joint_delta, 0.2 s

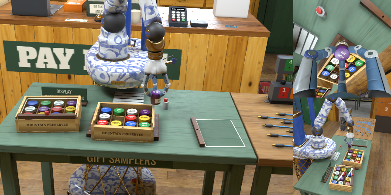R joints -26 21 9 130 0 27 30, 343 202 135, -1 6 -100, 100 8 -1, 37, tips 0 -27 146, 23 13 146, -23 13 146. Torso joints 591. Base. Camera 1708 170 760, -90 0 -43, -2 100 4

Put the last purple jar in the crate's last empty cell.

R516493450506543502595485t500511496i486492494m514492494 B500500500
